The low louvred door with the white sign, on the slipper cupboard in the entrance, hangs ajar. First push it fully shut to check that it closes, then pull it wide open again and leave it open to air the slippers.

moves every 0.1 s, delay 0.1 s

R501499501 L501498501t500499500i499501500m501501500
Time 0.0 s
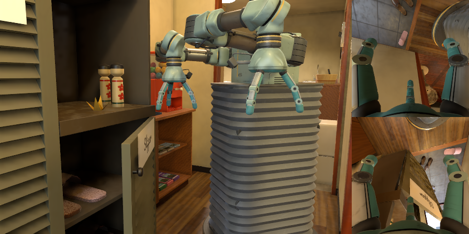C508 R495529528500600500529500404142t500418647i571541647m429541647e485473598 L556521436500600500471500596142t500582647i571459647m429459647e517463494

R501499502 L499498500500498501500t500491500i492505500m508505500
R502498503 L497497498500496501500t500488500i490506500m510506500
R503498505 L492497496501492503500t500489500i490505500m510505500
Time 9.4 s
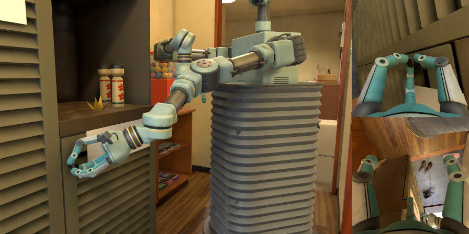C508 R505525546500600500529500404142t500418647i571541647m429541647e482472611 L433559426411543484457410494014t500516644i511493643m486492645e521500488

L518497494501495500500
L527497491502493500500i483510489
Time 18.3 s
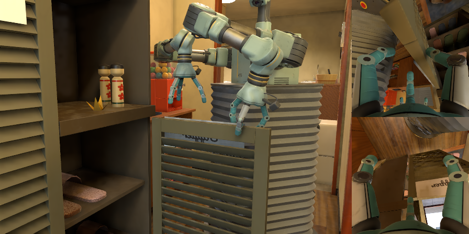C508 R505525546500600500529500404142t500418647i571541647m429541647e482473611 L551541478482594529451518415074t500545646i539478646m462478647e518452503

L498466495500502500500t500520500i518490500m482490500
L500458496499501499500t500522500i522487500m478487500
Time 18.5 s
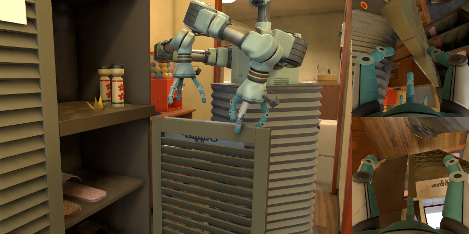C508 R505525546500600500529500404142t500418647i571541647m429541647e482473611 L550538477482594530451518415083t500550647i543475646m457475647e518450504

L502453497t500523501i520489501m478487500
L503454499499499499500t500514501i515491500
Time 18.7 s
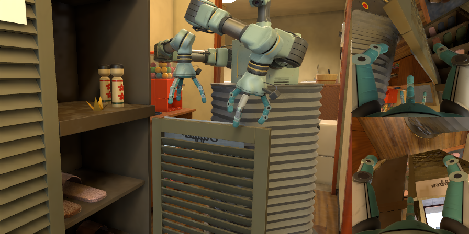C508 R505525546500600500529500404142t500418647i571541647m429541647e482473611 L550532476483594530450517415114t500565647i556468647m444468647e519446506

L504458499499499499500t500507500
L504467499t500505499
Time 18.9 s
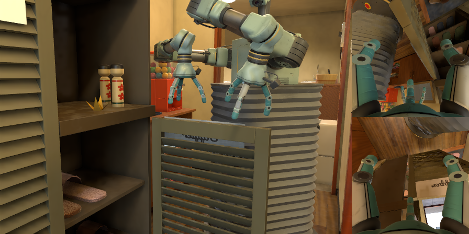C508 R505525546500600500529500404142t500418647i571541647m429541647e482473611 L550524475483594529450517415142t500579648i568461647m430460647e521440509

L503476499t500503499
L502486500
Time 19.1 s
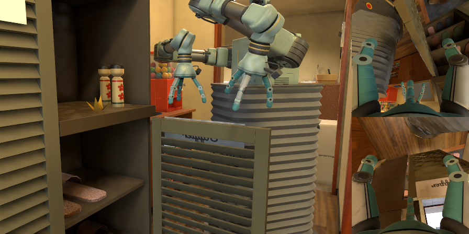C508 R505525546500600500529500404142t500418647i571541647m429541647e482473611 L551518475484595528451517415142t500581647i571459647m429459647e523436511

hold
hold
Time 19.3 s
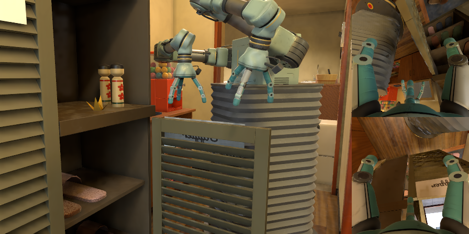C508 R505525546500600500529500404142t500418647i571541647m429541647e482473611 L551515475484595528451517415142t500582647i571459647m429459647e524434512

hold
hold
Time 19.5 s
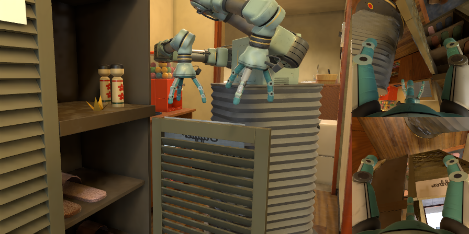C508 R505525546500600500529500404142t500418647i571541647m429541647e482473611 L551515475484595528451517415142t500582647i571459647m429459647e524433512

hold
hold
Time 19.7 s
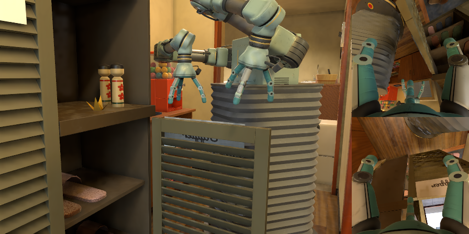C508 R505525546500600500529500404142t500418647i571541647m429541647e482473611 L551515475484595528451517415142t500582647i571459647m429459647e524433512

hold
hold
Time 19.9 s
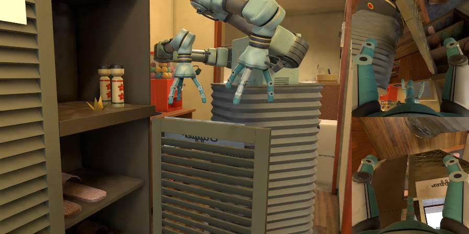C508 R505525546500600500529500404142t500418647i571541647m429541647e482473611 L551515475484595528451517415142t500582647i571459647m429459647e524433512

hold
hold
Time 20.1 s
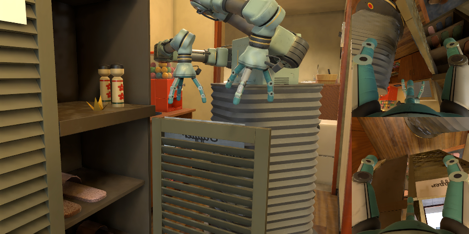C508 R505525546500600500529500404142t500418647i571541647m429541647e482473611 L551515475484595528451517415142t500582647i571459647m429459647e524433512

done
